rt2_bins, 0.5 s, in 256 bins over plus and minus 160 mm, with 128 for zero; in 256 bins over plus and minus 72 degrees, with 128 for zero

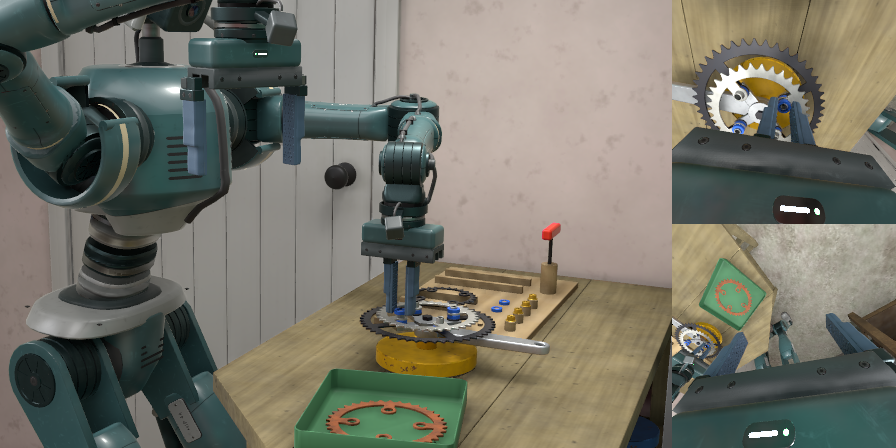R 436 -400 1206, 0 1 -100, -39 -92 0, 110. L 448 18 942, 0 0 -100, -100 0 0, 18. Base. Camera 945 -1261 1339, -42 89 -20, 90 43 1

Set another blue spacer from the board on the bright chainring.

0 128 128 128 128 128 128 0 128 128 125 128 128 128 190 128 128 128
